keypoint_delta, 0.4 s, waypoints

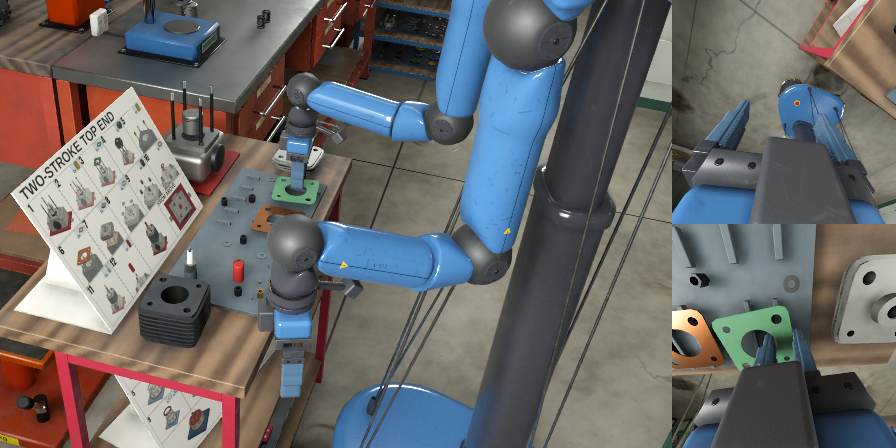R -8 941 1485, 0 100 0, 13 0 99, 26. L -2 829 799, 0 100 0, -13 0 99, 94. Base. Camera 1775, 5 58 81, 100 -8 0

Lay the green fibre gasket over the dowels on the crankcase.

R420384534500499527495499475
